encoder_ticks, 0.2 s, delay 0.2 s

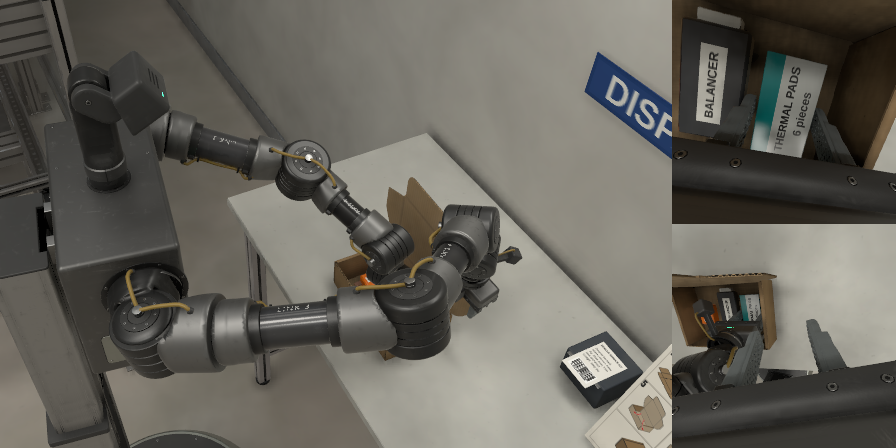R joints 103 24 -109 77 -63 16 -50, 650 -175 1137, 14 23 -96, 30 -94 -18, 49. L joints 76 -15 -115 45 -61 -9 -17, 604 -34 901, 26 4 -97, 15 -99 0, 60. Torso joints 884. Base. Camera 88 -950 2260, 25 66 -71, 95 -32 4
3224,2319,809,2927,1328,2227,1481,49,2917,1874,739,2560,1352,1943,1850,60,884,0,0,2048

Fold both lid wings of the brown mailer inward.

3226,2319,809,2928,1328,2227,1482,49,3011,1909,783,2690,1279,1952,1925,63,883,0,0,2048
